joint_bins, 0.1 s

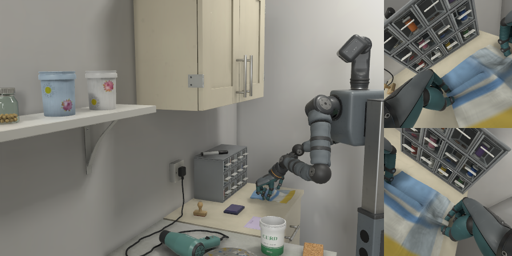R joints 56 -3 -95 55 55 -32 24, 442 157 15, -9 8 -99, 67 75 0, 4, tips 15 33 125, 16 60 125, 6 43 74, -10 40 66, -22 39 60. L joints -30 14 5 121 -10 -63 55, 305 290 16, 8 -9 -99, -72 -70 0, 0, tips 15 -36 125, 16 -54 126, 6 -44 74, -10 -40 66, -22 -39 59. Torso joints 817. Camera -1285 1166 621, 94 -30 -15, -31 -95 -1

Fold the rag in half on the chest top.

128 128 128 128 128 128 128 0 128 129 128 128 127 128 128 128 128 128 128 128 128 128 128 128 128 128 128 128 128 128 0 128 126 128 128 129 127 128 128 128 128 128 128 128 128 128 128
